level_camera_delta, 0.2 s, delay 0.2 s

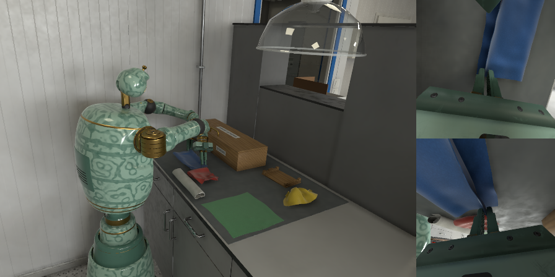R 9 719 1548, 8 81 -57, 91 17 37, 8. L -88 721 1760, -3 93 -36, -89 -19 -42, 7. Base. Camera 1644, 2 34 94, 100 -5 0

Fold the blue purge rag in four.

R501490501502499501545 L502490501500499499545 B500500500
